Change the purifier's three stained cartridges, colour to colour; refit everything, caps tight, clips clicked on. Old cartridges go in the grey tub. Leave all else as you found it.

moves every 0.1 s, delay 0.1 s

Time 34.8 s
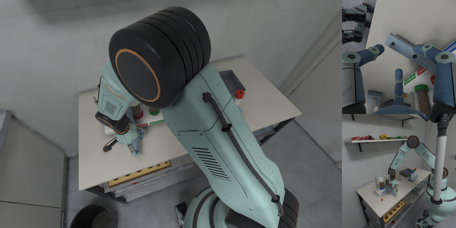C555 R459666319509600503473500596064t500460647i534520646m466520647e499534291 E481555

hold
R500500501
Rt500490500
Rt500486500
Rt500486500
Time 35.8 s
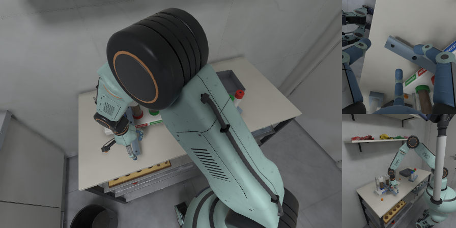C555 R459666319509600502473500596082t500432645i534520646m466520647e499534291 E481555

Rt500496500
Rt500496500
Rt500495500
hold
Rt500496500
R500502500t500496499
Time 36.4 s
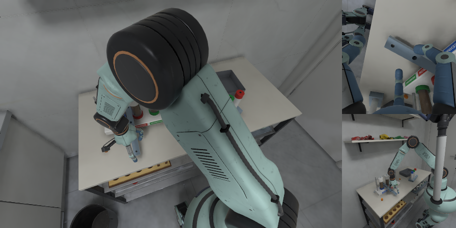C555 R459666319509600502473500596087t500425645i534520646m466520647e499534291 E481555

R502512500499499502500t500496499
R504523500499498503500t500496499
R504525500
R502520500t500498500
R500512500t500498500
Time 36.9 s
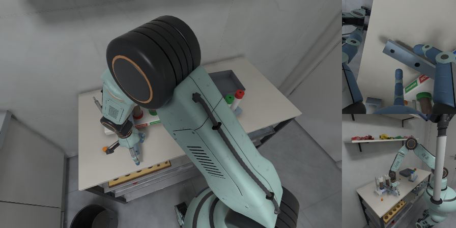C555 R460675319506600502471500596091t500419644i534520646m466520647e496539295 E481555

Rt500497500
R500500500t500497499
Rt500496499
Rt500496499i496498500m505497500
Ri497498501m503498501
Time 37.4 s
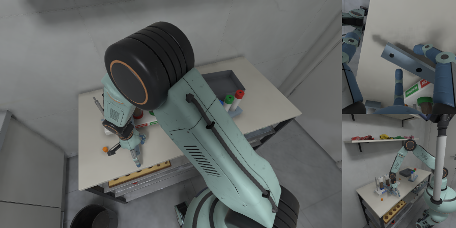C555 R460677319506600502471500596094t500414643i534520646m466519647e496540295 E481555

Rt500497499m503498501
Rt500496499i497498501m503498501
Ri497498501m503498501
Rt500496498m503498501
Rt500495498i497498501m504498501
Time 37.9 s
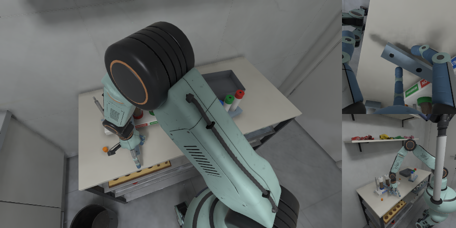C555 R460677319506600502471500596090t500408642i529517648m471516648e496540295 E481555

Rt500495498i496498501m504498500
Ri496498500m505497499
Rt500495497i495497500m505497499
Rt500494496i495497499m505497499
Rt500494496i495497499m505497499
